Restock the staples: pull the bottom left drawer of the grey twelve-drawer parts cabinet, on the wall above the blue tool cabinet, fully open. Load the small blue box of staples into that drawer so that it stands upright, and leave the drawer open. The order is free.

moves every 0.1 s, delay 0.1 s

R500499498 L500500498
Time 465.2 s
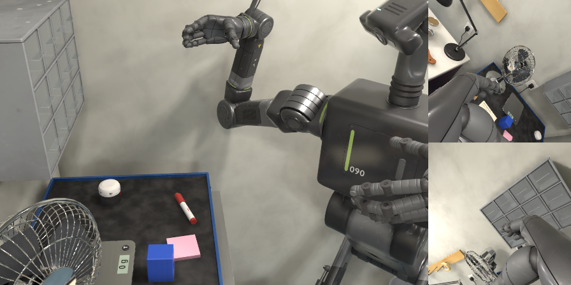C530 R501571502487515402403478510096t515488623i521606624m504606625r487607622l472604602e521647559 L561581377434527570564470571096t515512623i521394624m504394625r487393622l472396602e654623342

Rm500498500
Ri498500500m500481499r500489501l500498501
Ri496500500m500456485r500458494l502476507
Ri495500500m502444462r502436467l506446496
Rm502458456r503448447l507438468
Ri498500500m502481468r502475456l504461454
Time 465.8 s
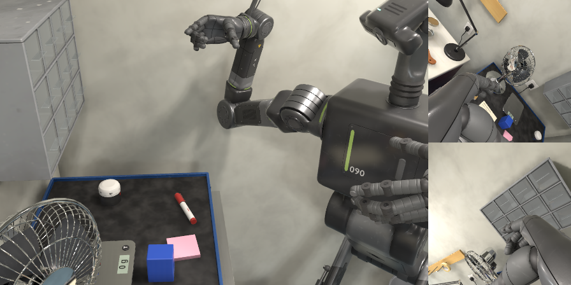C530 R501571502487515402403478510076t515488623i517605624m505553600r488551604l476564606e521647559 L561581377434528570564470571096t515512623i521394624m504394625r487393622l472396602e654623342

Rl502488462
Rm500499494l500500484
Ri500499500m500500495r500501495l501501494
R498494492501501498500t500506501i499494501
R495486483503502494500t500511501i499489501
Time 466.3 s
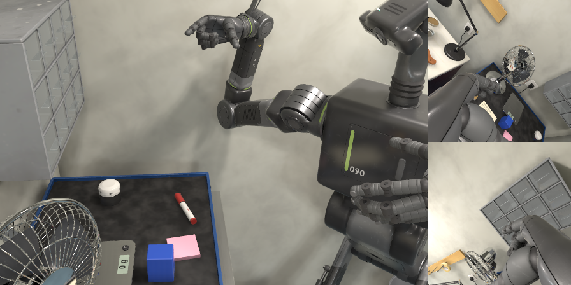C530 R501571502486515402403479510071t515488623i516604624m506543575r490540568l479539560e521647559 L561581377434528570564470571096t515512623i521394624m504394625r487393622l472396602e654623342

R491478471504504489500t500512501i500485501
R487474462504506485500t500513500i500486500
R484476458502509483500t500513500i500487500
R482483460499511484500t500513500i500488500
R481491464495512485500t500513500i500487500
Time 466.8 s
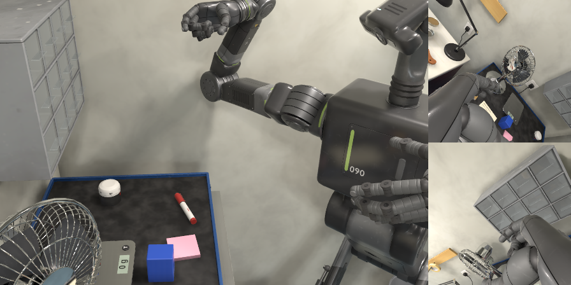C530 R495561487481523405402500520041t515507624i515583625m506543574r490540567l479539559e508622558 L561581376434528570564470571096t515512623i521394624m504394625r487393622l472396602e654623342

R480498469493513486500t500512500i500488500
R480504473491514487500t500510500i500489500 L500499500
R480508477490513488500t500509500i500495500
R480511479489513488500t500501500i500499500
R481513481488513489500t500504499i500493499m500500499r500500499
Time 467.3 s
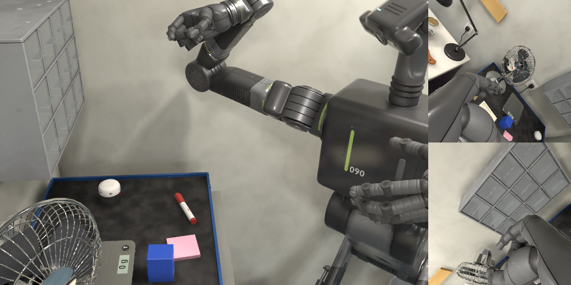C530 R484562473465516408411526538018t515523624i515569625m506543574r490540567l479539559e497609548 L561581376434528570564470571096t515512623i521394624m504394625r487393622l472396602e654623342

R481515482487513489500t500501500i500498500m500500501
R481517483487513490500t500503499i500497499m500500501
R481518484487512490500t500511498i501491498m500500498r500501498l500500498
R481518486487512490500t499500500i500499500m500501500r500501500l500499500
R481519487486512490500t500505499i500495499m500500499r500500499l500500499
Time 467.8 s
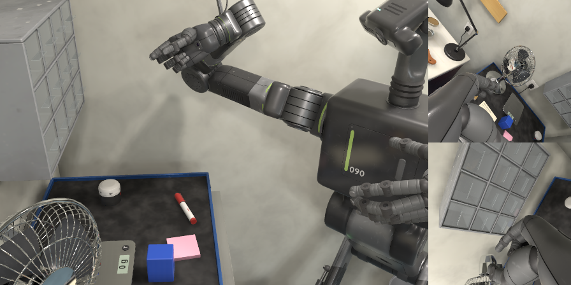C530 R473570465447504415428551547008t515530623i516561624m506543573r490540565l479539558e495608544 L561581376434528570564470571096t515512623i521394624m504394625r487393622l472396602e654623342

R481520487486512491500t500496501i499506501m500500502r500500501l500500501
R480521488486512491500t500498501m500500501
R480522489486512490500r500500501
R480522489486511490500
R480523489486511490500
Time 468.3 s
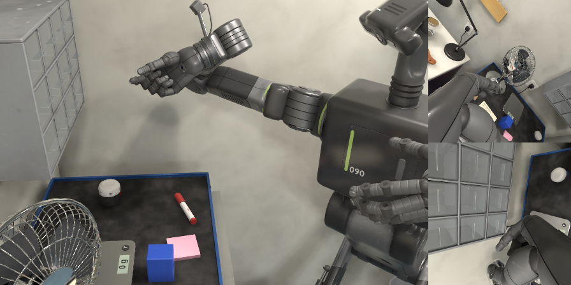C530 R462580460430495429448573545013t515527624i515566625m506544574r490540566l478539559e492608541 L561581376434528570564470571096t515512623i521394624m504394625r487393622l472396602e654623342

R480523490485511491500
R480524491485511491500
R479524491485510490500
R479524491485510490500e498500496
R478525491485510490500e498500495
